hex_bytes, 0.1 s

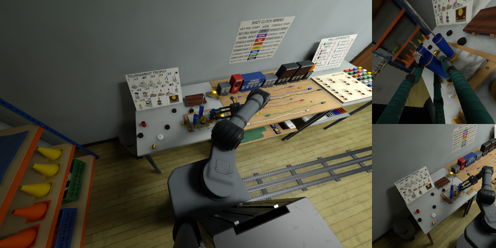R 194 731 570, -94 34 0, 0 0 100, 48. Base. Head -17 56. Camera 1613, 0 83 56, 100 0 0

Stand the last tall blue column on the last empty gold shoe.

7BC7FE81A7F580A7F8A81800800800800800
